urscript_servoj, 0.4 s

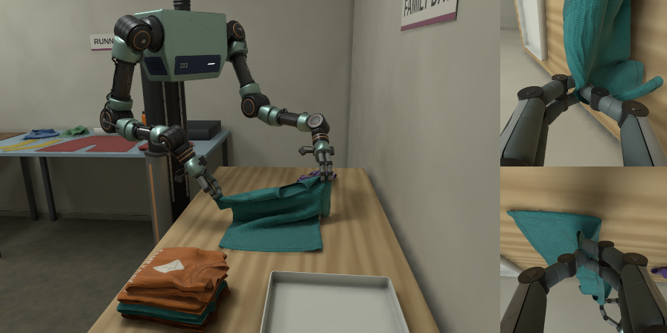R joints -26 7 115 25 -59 -132, 390 -192 115, 49 30 -82, -61 79 -8, 0, tips 0 -4 142, 12 6 145, -12 6 145. L joints 20 -2 65 41 -57 -63, 640 88 144, 49 -57 -66, -43 50 -75, 0, tips 0 3 142, 12 -7 145, -12 -7 145. Torso joints 892. Base. Camera 1295 -1025 565, -64 71 -28, 75 66 -3
servoj([-0.4493, 0.1146, 2.0095, 0.4279, -1.0299, -2.2973]) # right
rq_move(255) # right
set_thumb([0.000, -0.004, 0.142]) # right
set_index([0.012, 0.006, 0.145]) # right
set_middle([-0.012, 0.006, 0.145]) # right
servoj([0.3569, -0.0334, 1.1423, 0.7069, -0.9900, -1.1041]) # left
rq_move(255) # left
set_thumb([0.000, 0.003, 0.142]) # left
set_index([0.012, -0.007, 0.145]) # left
set_middle([-0.012, -0.007, 0.145]) # left
set_torso([0.892])
set_base([0.000, 0.000, 0.0000])

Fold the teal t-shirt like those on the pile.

servoj([-0.5354, 0.0454, 1.9686, 0.4099, -0.9234, -2.3832]) # right
set_thumb([0.000, 0.012, 0.132]) # right
set_index([0.012, -0.008, 0.138]) # right
set_middle([-0.012, -0.009, 0.137]) # right
servoj([0.2753, -0.0175, 1.1764, 0.6593, -0.9965, -1.0981]) # left
set_thumb([0.000, -0.012, 0.133]) # left
set_index([0.012, 0.008, 0.138]) # left
set_middle([-0.012, 0.009, 0.137]) # left
set_base([0.000, 0.000, 0.0001])
